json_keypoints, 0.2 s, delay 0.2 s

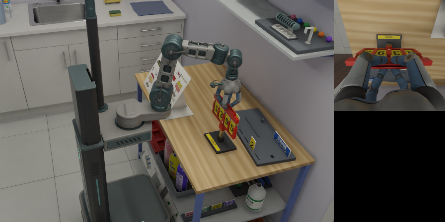R 508 -202 1078, 0 0 -100, 73 68 0, 20, tips 0 -19 155, 19 0 157, 0 19 156, -19 0 157. Base. Camera -338 -1370 2093, 32 73 -61, 93 -38 4
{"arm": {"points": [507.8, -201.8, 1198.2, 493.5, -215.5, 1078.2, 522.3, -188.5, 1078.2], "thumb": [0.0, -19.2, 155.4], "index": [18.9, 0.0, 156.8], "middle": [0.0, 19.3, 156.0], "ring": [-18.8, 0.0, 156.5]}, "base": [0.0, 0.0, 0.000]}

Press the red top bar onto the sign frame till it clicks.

{"arm": {"points": [509.0, -205.9, 1184.8, 499.3, -212.6, 1064.7, 517.2, -195.6, 1064.9], "thumb": [0.0, 4.2, 141.0], "index": [-20.5, 0.0, 127.4], "middle": [0.0, -17.7, 129.1], "ring": [20.3, 0.0, 127.4]}}
